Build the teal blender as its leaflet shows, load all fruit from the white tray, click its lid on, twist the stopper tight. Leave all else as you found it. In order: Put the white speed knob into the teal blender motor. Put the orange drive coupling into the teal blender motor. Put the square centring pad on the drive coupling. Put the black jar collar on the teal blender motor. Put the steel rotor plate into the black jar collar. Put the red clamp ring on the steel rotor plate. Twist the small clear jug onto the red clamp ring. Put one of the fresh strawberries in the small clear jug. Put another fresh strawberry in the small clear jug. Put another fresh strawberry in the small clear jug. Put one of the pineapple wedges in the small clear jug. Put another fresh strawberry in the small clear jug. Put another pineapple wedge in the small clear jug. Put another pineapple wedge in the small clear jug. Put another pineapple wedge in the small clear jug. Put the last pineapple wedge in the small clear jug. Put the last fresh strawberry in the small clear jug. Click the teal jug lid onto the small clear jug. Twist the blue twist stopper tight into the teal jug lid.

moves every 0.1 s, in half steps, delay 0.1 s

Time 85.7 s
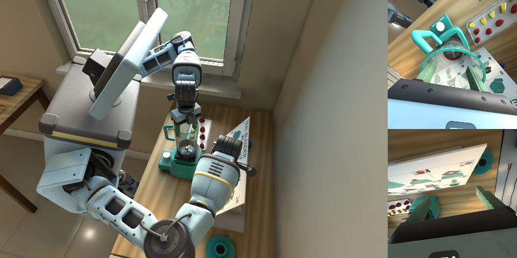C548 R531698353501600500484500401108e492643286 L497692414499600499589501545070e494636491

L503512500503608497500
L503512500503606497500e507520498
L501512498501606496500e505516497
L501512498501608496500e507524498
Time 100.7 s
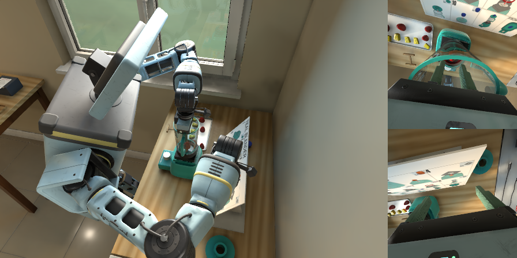C548 R531698353501600500484500401108e492643286 L497701415500600500479500402035e497645491

L500426500
L499410502500500500508e487452499
L502408507e485450503
L504420517e481460510
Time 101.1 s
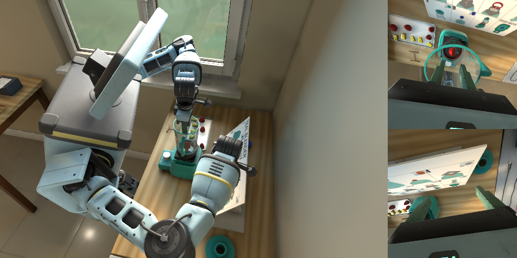C548 R531698353501600500484500401108e492643286 L497686415500600500479500402036e495637491

L514442539
L524466561
L531492580
L536508592
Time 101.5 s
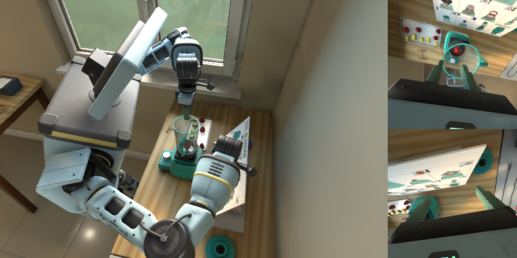C548 R531698353501600500484500401108e492643286 L500673423500600500479500402043e490633497

L537526595e463534574
L535540591500498500500e461536567
L532552586e462540559
L531562580501498498500e461540554
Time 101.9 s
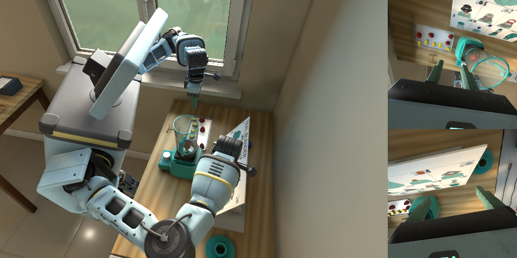C548 R531698353501600500484500401108e492644286 L508678443500600500479500402043e482640513

L529572573
L526578568
L523584559
L521588552
